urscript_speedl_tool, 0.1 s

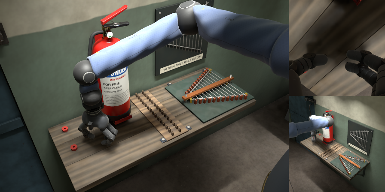R -217 886 788, -3 100 6, 95 4 -29, 38, tips 0 -31 158, 15 30 160, -15 30 160. Base. Camera 925, -1 63 77, 100 2 0

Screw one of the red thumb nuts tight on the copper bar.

speedl(in_tool([-0.111, -0.212, 0.032, -0.08, -0.12, -0.10]), a=5)
rq_move(191)
set_thumb([0.000, 0.000, 0.000])
set_index([0.000, 0.000, 0.000])
set_middle([0.000, 0.000, 0.000])
set_base([0.000, 0.000, 0.00])
